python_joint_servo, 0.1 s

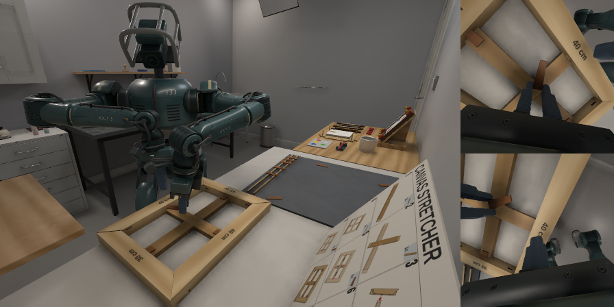R joints 93 10 -95 99 85 -77 96, 409 64 85, 12 14 -98, -10 -98 -15, 0. L joints 94 31 -102 80 107 -83 -49, 500 137 66, -17 -11 -98, -98 12 16, 18. Torso joints 305. Base. Camera 1029 228 422, -93 7 -35, 8 100 0
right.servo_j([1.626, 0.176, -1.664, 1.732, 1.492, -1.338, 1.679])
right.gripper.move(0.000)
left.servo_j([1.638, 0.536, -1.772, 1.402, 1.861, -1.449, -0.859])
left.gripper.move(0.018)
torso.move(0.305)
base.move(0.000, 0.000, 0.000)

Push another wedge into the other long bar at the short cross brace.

right.servo_j([1.625, 0.180, -1.665, 1.740, 1.485, -1.336, 1.702])
left.servo_j([1.637, 0.538, -1.771, 1.409, 1.857, -1.448, -0.872])
left.gripper.move(0.000)
